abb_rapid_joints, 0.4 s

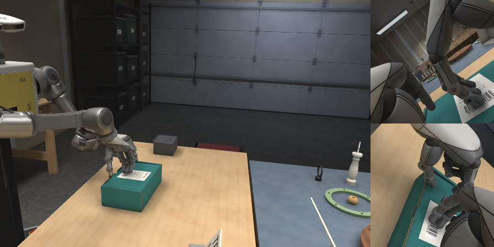R joints 75 50 -78 110 73 -57 -1, 635 -86 108, 12 -25 -96, 25 94 -22, 71, tips 12 7 134, 25 95 135, 6 94 136, -12 95 131. L joints 28 14 -50 110 -29 -80 60, 637 25 107, 53 1 -85, -85 -1 -53, 17, tips 15 -28 134, 16 -77 136, 7 -47 79, -11 -44 71. Torso joints 699. Base. Camera 1092 -969 601, -21 93 -29, 97 23 4
T_ROB_R: MoveAbsJ [74.6,49.6,-77.9,109.7,73.3,-56.7,-0.9], vmax, fine, tool0;
T_ROB_R: g_MoveTo 71.2;
T_ROB_R: Set_thumb [11.5,7.4,133.9];
T_ROB_R: Set_index [24.8,95.3,135.5];
T_ROB_R: Set_middle [6.5,94.3,135.7];
T_ROB_R: Set_ring [-11.6,95.3,131.5];
T_ROB_L: MoveAbsJ [28.3,13.9,-49.9,110.1,-28.7,-79.6,60.5], vmax, fine, tool0;
T_ROB_L: g_MoveTo 17.4;
T_ROB_L: Set_thumb [14.9,-28.0,133.7];
T_ROB_L: Set_index [16.1,-76.7,135.6];
T_ROB_L: Set_middle [7.2,-46.6,79.4];
T_ROB_L: Set_ring [-10.6,-43.8,71.2];
Set_torso [699.0];
Set_base [0.0,0.0,0.0];

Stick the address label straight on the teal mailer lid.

T_ROB_R: MoveAbsJ [76.6,46.7,-78.8,101.6,78.2,-56.4,-7.2], vmax, fine, tool0;
T_ROB_R: g_MoveTo 72.9;
T_ROB_R: Set_index [27.4,99.1,135.5];
T_ROB_R: Set_middle [6.4,94.1,135.8];
T_ROB_R: Set_ring [-11.6,95.4,131.5];
T_ROB_L: MoveAbsJ [28.3,13.9,-50.0,109.5,-28.8,-79.2,60.8], vmax, fine, tool0;
T_ROB_L: g_MoveTo 31.1;
T_ROB_L: Set_thumb [12.9,-14.1,134.9];
T_ROB_L: Set_index [16.0,-76.4,135.5];
T_ROB_L: Set_middle [7.1,-46.5,78.9];
T_ROB_L: Set_ring [-10.6,-43.8,70.5];
Set_torso [697.3];
Set_base [0.1,0.1,0.0];
